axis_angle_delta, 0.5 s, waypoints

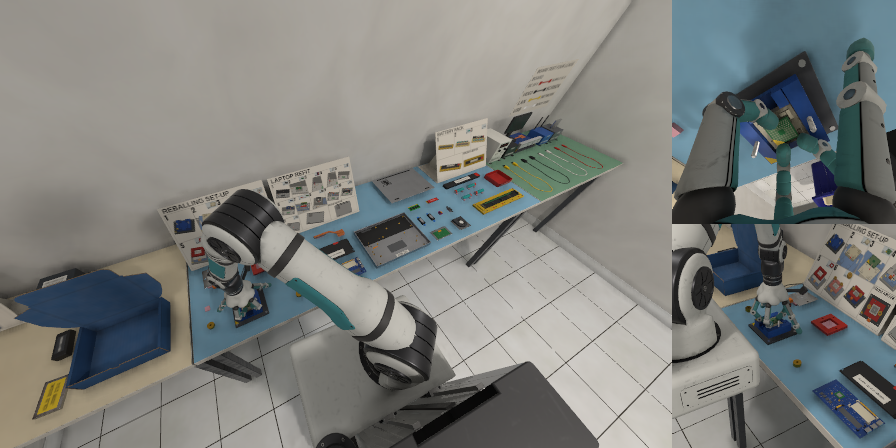R 443 353 36, 0 0 -100, -99 -15 0, 31, tips 0 -24 133, 99 -32 141, 14 19 133, -14 18 132, -100 -33 140. Base. Camera 13 160 916, 59 -25 -77, -39 -92 0

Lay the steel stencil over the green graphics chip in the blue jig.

position: 1.7 1.5 3.0; gripper: 3.8; thumb: 0.0 -0.3 0.0; index: 0.6 -0.2 -0.4; middle: 0.2 0.3 0.0; ring: -0.2 0.4 0.0; little: -0.6 -0.2 -0.4
base: 0.0 0.0 0.0
